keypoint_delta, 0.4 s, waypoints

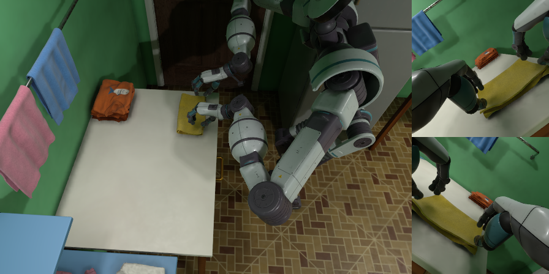R -6 1114 1088, -38 92 -2, -92 -38 -8, 25, tips 21 35 153, 29 81 155, 6 81 154. L -17 1109 896, -36 93 7, 91 37 -20, 25, tips 22 -35 153, 30 -81 154, 6 -81 154. Base. Camera 1963, 1 81 59, 100 -1 0

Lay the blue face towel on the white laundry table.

R497498500504501500496498499t500500500i500500500m500501500 L497498501505501498497498500t500501500i500499500m500499500 B500500500
